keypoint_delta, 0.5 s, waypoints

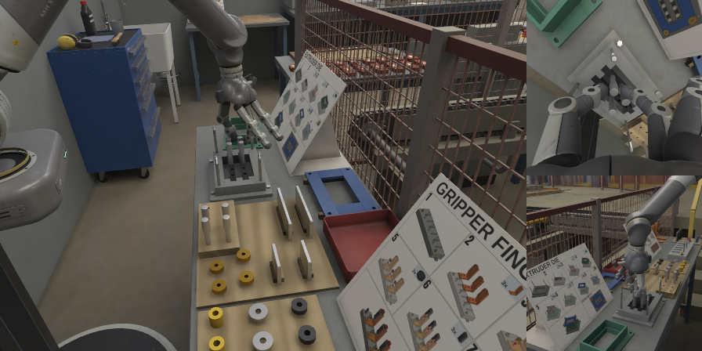R -87 455 962, 4 100 -3, 80 -5 -59, 21, tips 0 -23 176, 30 121 160, 0 22 178, -30 124 158. Base. Camera 1427, -2 53 85, 100 4 0

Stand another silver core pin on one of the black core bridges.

R499455466495500505503500501t500501500i500505496m500499500r500501499 B500500500
